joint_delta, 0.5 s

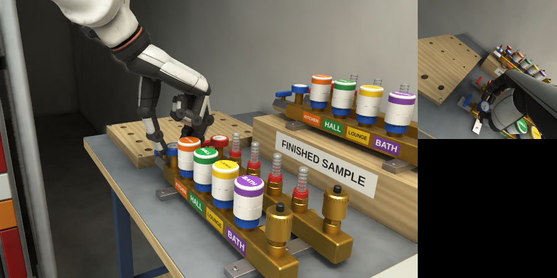R joints 21 -10 124 3 35 -28, 537 -140 956, 0 0 -100, 98 -19 0, 29, tips 22 41 176, 34 92 178, 9 91 178, -14 61 79, -31 59 72. Torso joints 403. Base. Camera 153 -672 1202, 62 70 -34, 75 -66 2

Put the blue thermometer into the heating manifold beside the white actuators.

R499500502501498501506t500497500i500503500m500503500r500500500l501500500 B500500500
